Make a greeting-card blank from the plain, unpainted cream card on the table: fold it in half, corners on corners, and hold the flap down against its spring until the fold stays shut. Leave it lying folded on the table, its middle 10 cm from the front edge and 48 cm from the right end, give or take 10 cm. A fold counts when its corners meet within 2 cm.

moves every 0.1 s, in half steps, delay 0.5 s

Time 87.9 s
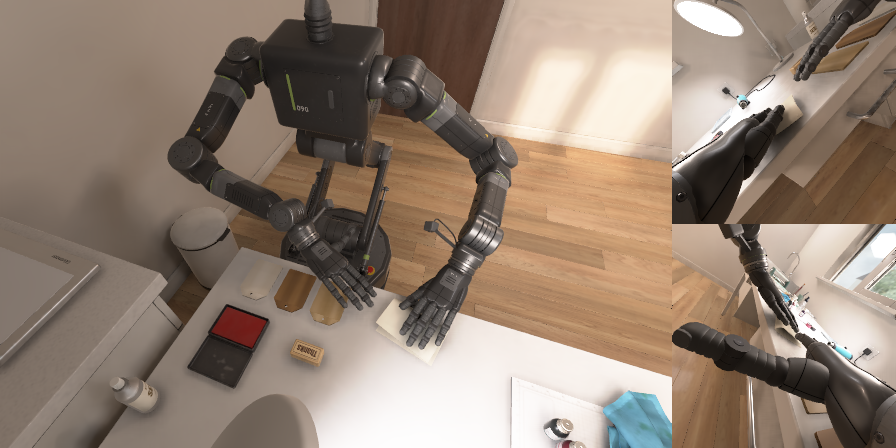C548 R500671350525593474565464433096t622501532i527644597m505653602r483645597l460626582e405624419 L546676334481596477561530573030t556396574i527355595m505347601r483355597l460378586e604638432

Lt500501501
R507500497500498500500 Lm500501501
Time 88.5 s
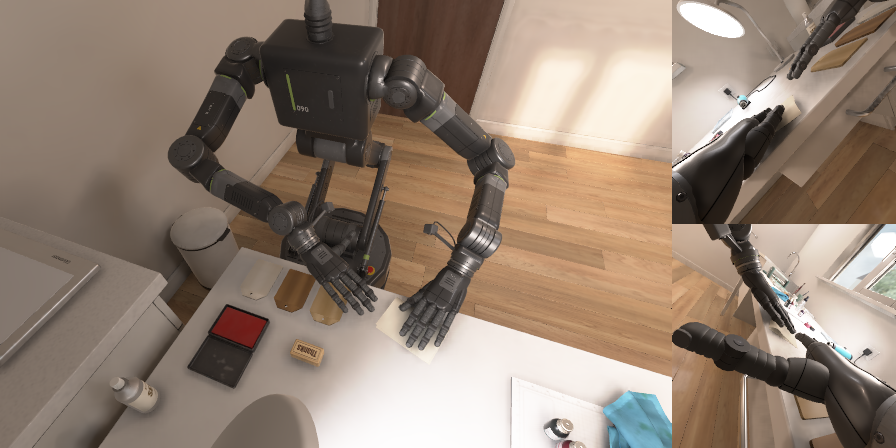C548 R500671349525593474565464433096t622501532i527644597m505653602r483645597l460626582e405623418 L546677334480595476561531573030t555396574i527355595m505346601r483355597l460378587e603639433

R515526472
R508528486
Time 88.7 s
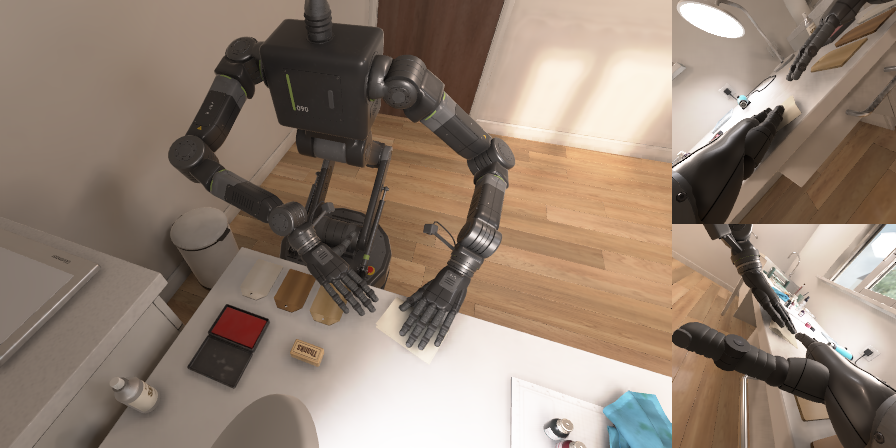C548 R502671348525593474566464434096t622501532i527644597m505653602r483645597l460626582e407622417 L546677334480595476561531573030t555396574i527355595m505346601r483355597l460378587e603639433

R503524495
R499516502 L499492502
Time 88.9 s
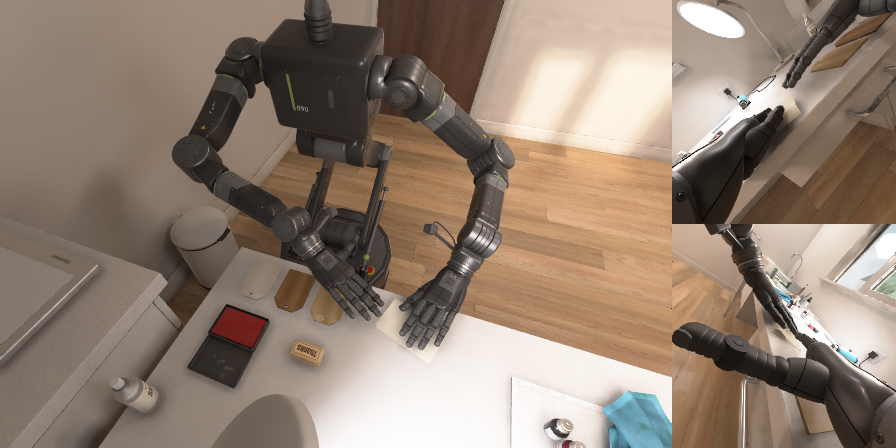C548 R505674343526593475567464435096t622501532i527644597m505653602r483645597l460626582e412620414 L546677334480595476561531573030t555396574i527355595m504346602r483355597l461378587e603639433

R498510503 L498482503
L499470502t501501501m501501501
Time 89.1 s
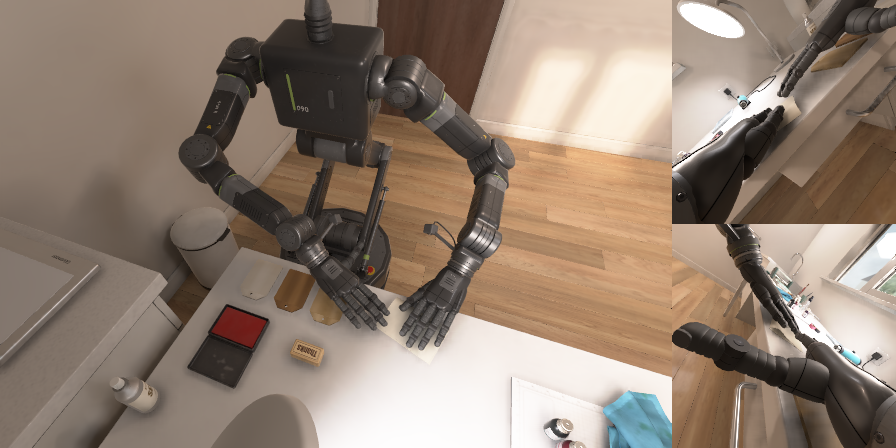C548 R507676341525593475567464435096t622501532i527644597m505653602r483645597l460626582e416620413 L546677334480595476561531573030t555396574i527355595m504346602r483355597l461378587e603639433

Rr499499502 L499460502t501500500m501500500
Rr499498503 L509460521m501499499
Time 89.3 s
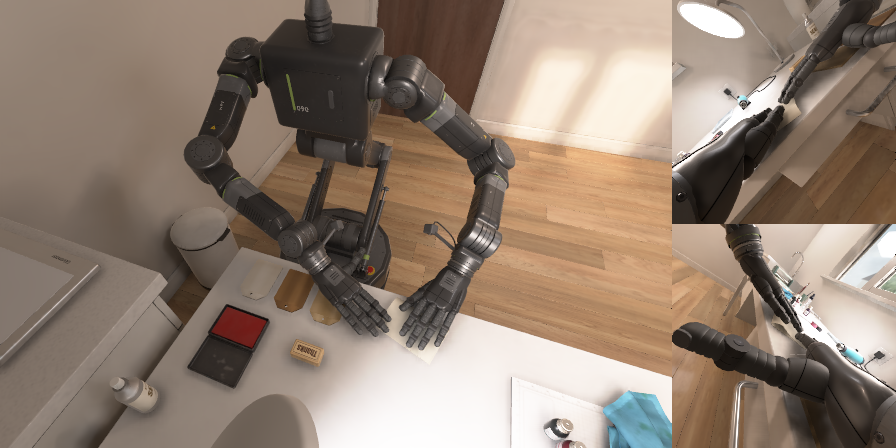C548 R507679340526593474567463435096t622501532i527645596m504655600r483645597l460626582e418621413 L546677334480595476561531573030t555396574i527355595m503347602r483355597l461378587e603639433

Rr499497504 L524468559
Rr500496505 L538484581
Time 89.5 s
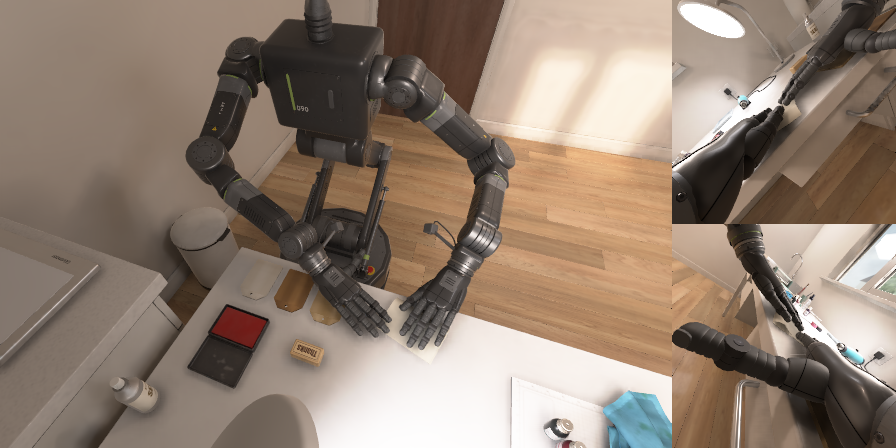C548 R507679340527593474567463435096t622501532i527645595m504656599r483646596l460626582e418622413 L546676334480595476561531573030t555396575i527355595m503348603r483355597l461378586e604638432

Rr500498502 L546502577
Rr499503496 L539516555
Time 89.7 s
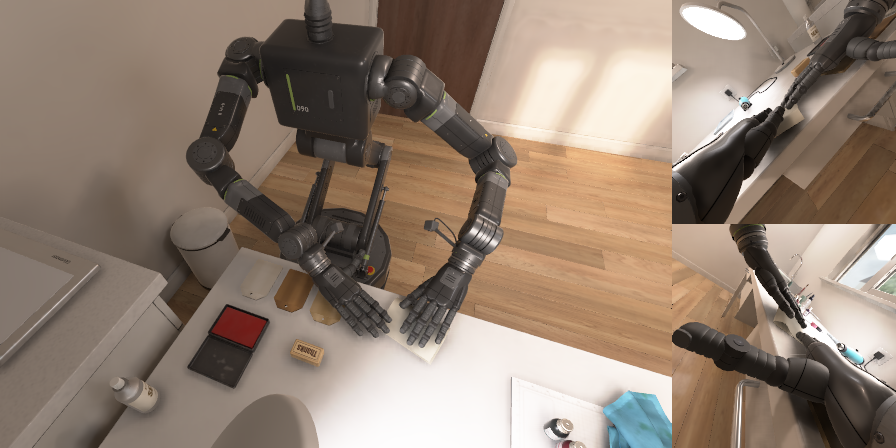C548 R507679340527593474566462435096t622501532i527645595m504656599r482646596l460626582e418622413 L546672334480595476561531573030t556397575i527355595m504348603r483355597l461378586e605637432

R498506503 L522520528
Rr500504495 L504518505
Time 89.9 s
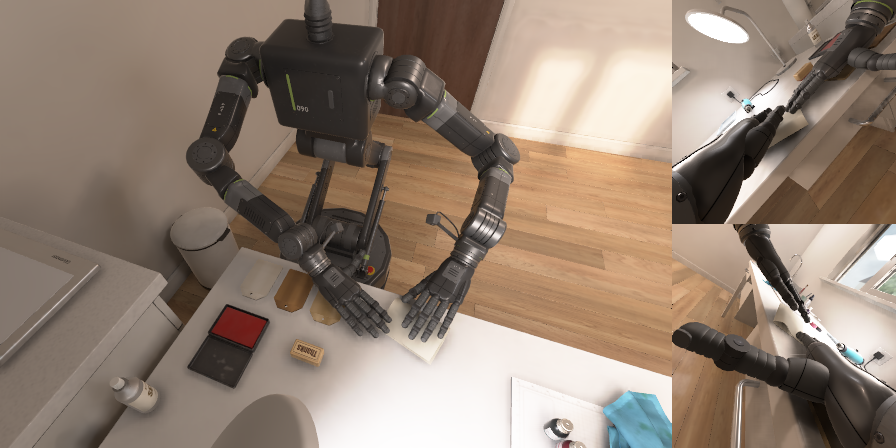C548 R507679339527593474566462435096t622501532i527645595m505656599r482646597l460626582e418622413 L548669339480595476561531573030t556396575i527355595m504347602r483355597l461378586e607635437

Rr500503495 L495514494
Rr501500499 L491512491
